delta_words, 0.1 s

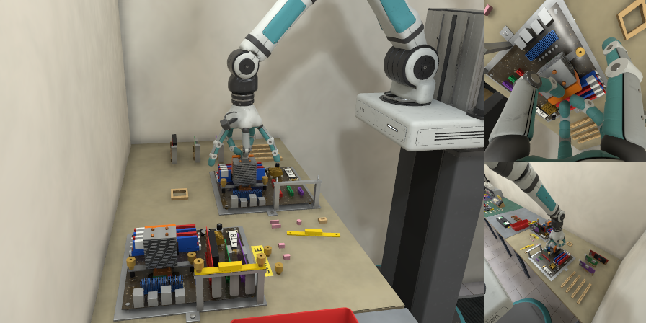R 7 428 1092, 1 100 0, -16 1 99, 14, tips 0 -16 133, 89 -29 145, 9 11 133, -9 12 132, -89 -29 145. Base. Camera 1332, 0 38 93, 100 -1 0

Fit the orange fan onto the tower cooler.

R up 9 tipaway 0 close 14t500508493i500500500m498493496r501493496l500500500 B500500500
